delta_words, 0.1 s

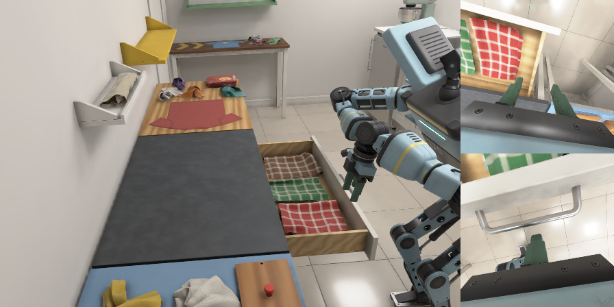R 501 883 1361, -18 98 1, -7 -2 100, 0. L 353 673 991, -21 98 -2, 7 0 -100, 58. Base. Camera 1600, -2 46 89, 100 4 0

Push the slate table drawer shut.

R down 7 away 1 tipaway 0 L right 1 up 2 near 5 tipaway 0
